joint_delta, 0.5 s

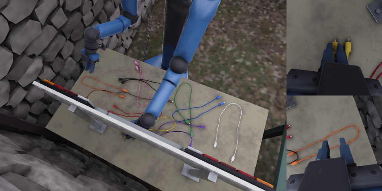R joints 1 0 119 1 -87 -1, 531 -219 154, 53 0 -85, 0 -100 0, 26. L joints 5 27 56 26 -56 -46, 700 184 29, 50 -32 -81, -53 -85 1, 11. Torso joints 683. Base. Camera 743 393 1042, -27 -26 -93, -59 81 -5

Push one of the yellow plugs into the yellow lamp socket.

L608315784508379530489 B500500500
